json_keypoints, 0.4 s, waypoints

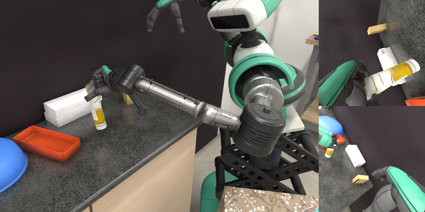R 425 70 313, 0 0 -100, 100 0 0, 96, tips 15 -12 123, 21 106 124, 4 106 125, -13 107 122, -28 104 102. L 627 324 163, 88 -1 -47, 1 100 -1, 29, tips 16 -17 108, 16 -77 109, 6 -45 63, -10 -42 56, -22 -41 51. Camera 292 1061 542, 14 -87 -48, -99 -16 1
{"right": {"points": [425.3, 69.6, 433.4, 367.2, 69.6, 313.5, 483.2, 69.5, 313.4], "thumb": [14.9, -12.0, 123.1], "index": [21.1, 105.6, 124.2], "middle": [3.9, 106.3, 125.3], "ring": [-12.6, 106.7, 121.6], "little": [-28.1, 104.4, 102.2]}, "left": {"points": [521.7, 326.0, 219.5, 627.7, 348.9, 162.6, 627.1, 299.6, 162.9], "thumb": [16.1, -16.8, 108.1], "index": [16.0, -77.2, 108.9], "middle": [6.0, -45.0, 62.7], "ring": [-10.0, -42.2, 56.2], "little": [-21.7, -41.4, 51.3]}}

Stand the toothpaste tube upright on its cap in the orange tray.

{"right": {"points": [425.3, 69.6, 433.2, 367.3, 69.6, 313.2, 483.3, 69.5, 313.3]}, "left": {"points": [564.0, 380.5, 239.3, 672.7, 396.1, 187.9, 672.3, 361.4, 188.2], "thumb": [15.9, -23.0, 107.1], "index": [16.8, -70.7, 107.6], "middle": [6.0, -45.0, 62.6], "ring": [-10.5, -41.7, 56.7], "little": [-21.2, -41.0, 51.6]}}
